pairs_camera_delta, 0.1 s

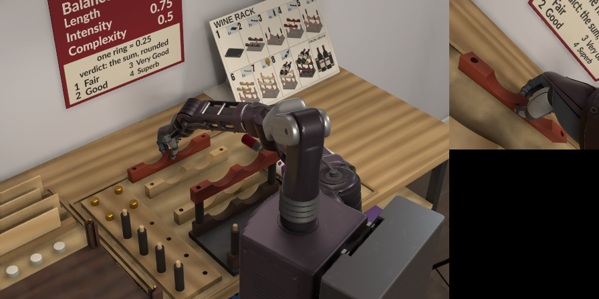R -149 11 1911, 1 80 61, -64 -47 62, 17, tips 13 26 104, 20 55 105, 5 55 106, -8 34 53, -18 33 48. Base. Camera 1209, -1 -79 -61

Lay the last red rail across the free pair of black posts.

position x=+0 y=+0 z=+0 grip=-15 thumb thumb_x=+2 thumb_y=+19 thumb_z=-7 index index_x=-1 index_y=-10 index_z=-3 middle middle_x=+0 middle_y=-11 middle_z=-4 ring ring_x=+0 ring_y=+0 ring_z=-2 little little_x=+1 little_y=+0 little_z=-2
